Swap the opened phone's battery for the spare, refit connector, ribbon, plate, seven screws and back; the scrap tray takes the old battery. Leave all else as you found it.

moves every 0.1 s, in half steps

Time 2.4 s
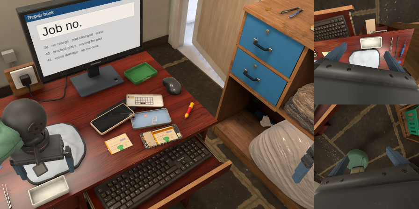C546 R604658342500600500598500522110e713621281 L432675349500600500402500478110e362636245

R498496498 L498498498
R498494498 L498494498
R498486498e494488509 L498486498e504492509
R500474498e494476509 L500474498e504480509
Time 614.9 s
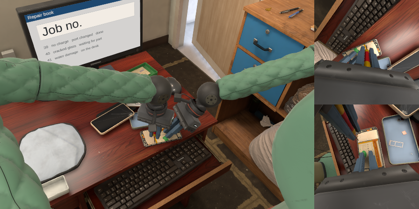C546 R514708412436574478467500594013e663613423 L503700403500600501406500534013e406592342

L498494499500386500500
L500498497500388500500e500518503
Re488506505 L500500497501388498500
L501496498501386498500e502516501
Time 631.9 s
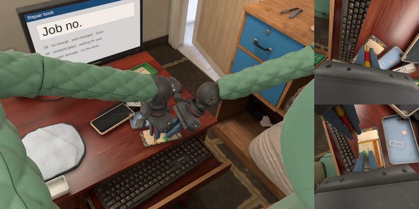C546 R514708412436574478467500594013e662611424 L503700403499600500433499574013e408587344

hold
hold
L500498497
L500496497498500499500
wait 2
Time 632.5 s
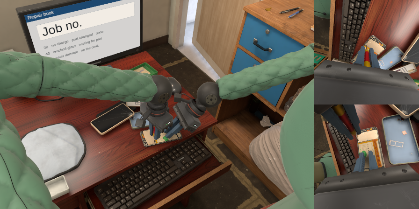C546 R514708412436574478467500594013e662611424 L503700403500600499433500574013e408587344

hold
L500500497502500501500
hold
L500500497
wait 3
L500498497
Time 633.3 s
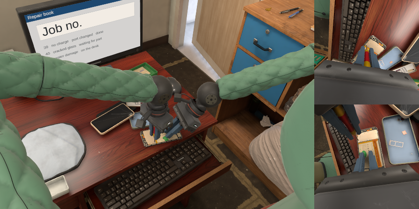C546 R514708412436574478467500594013e662611424 L503700403499600500433499574013e408587344

L498496499500500497500
hold
L500496497500500500500
L500498497
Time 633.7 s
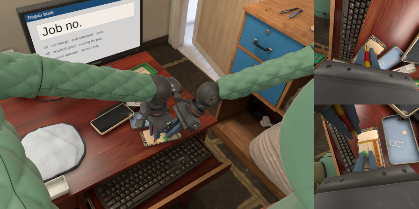C546 R514708412436574478467500594013e662611424 L503700403500600500433500574013e408587344

L500500497
hold
L500500497502500501500
hold
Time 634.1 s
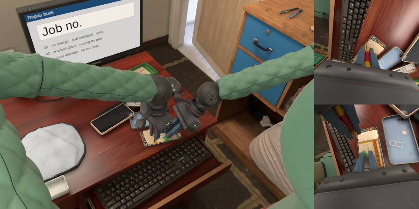C546 R514708412436574478467500594013e662611424 L503700403499600500433499574013e408587344

hold
hold
L500502497500546500500
L500506497498592499500e506504505
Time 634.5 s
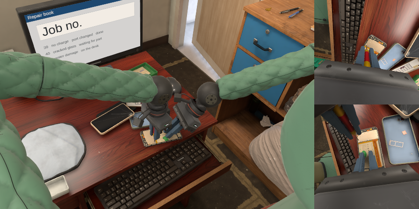C546 R514708412436574478467500594013e662611424 L503700403499600500451499587013e408587344

L500506497498612499500
L500504497500610500500e508502507
L500504497500576500500
L500504497500534500500
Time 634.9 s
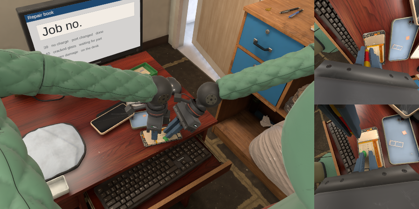C546 R514708412436574478467500594013e662611424 L503700403500600500512500599013e409585344

hold
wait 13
L500500497
L501494498
L501492498
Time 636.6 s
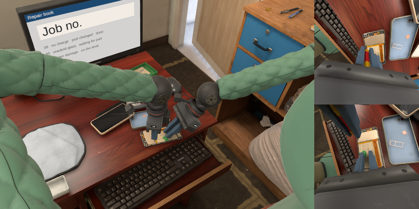C546 R514708412436574478467500594013e662611424 L503700403500600500513500599013e409585344

L500490497
L500492497
hold
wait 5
L500500497
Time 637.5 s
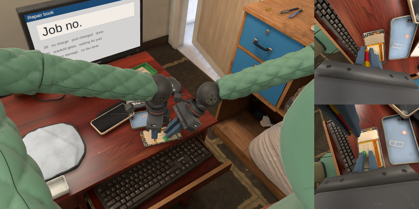C546 R514708412436574478467500594013e662611424 L503699403500600500513500599013e409585344

L501502496
L500504497
L500502497
hold
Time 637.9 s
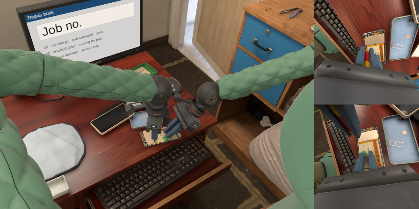C546 R514708412436574478467500594013e662611424 L503700403500600500513500599013e409586344

L500500497
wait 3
L500498497
L500494497
hold
L498496499
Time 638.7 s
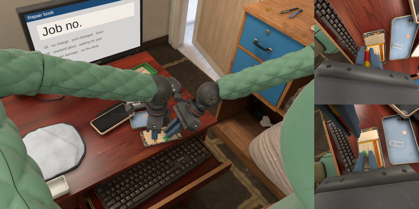C546 R514708412436574478467500594013e662611424 L503700403500600500513500599013e409585344

L500500497
hold
L501500498
hold
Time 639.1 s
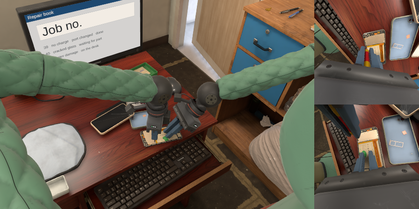C546 R514708412436574478467500594013e662611424 L503700403500600500513500599013e409586344

hold
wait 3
L498494499
hold
L500496497
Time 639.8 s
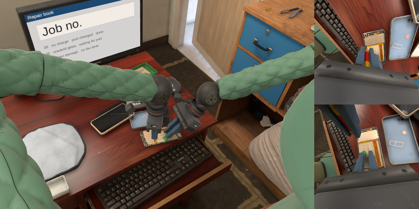C546 R514708412436574478467500594013e662611424 L503699403500600500513500599013e409585344

L500500497
L500500497
L500500497
L500500497
hold
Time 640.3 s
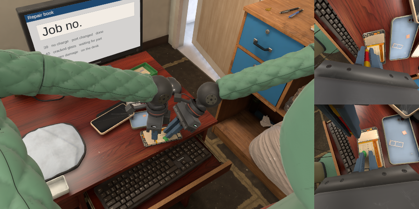C546 R514708412436574478467500594013e662611424 L503700403499600500513500599013e409586344

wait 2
L500496497
L500494497
hold
L498498499
hold
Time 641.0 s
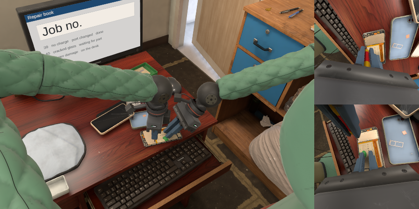C546 R514708412436574478467500594013e662611424 L503700403500600500513500599013e408586344

L500500497
L500500497
L500500497
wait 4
L500496497
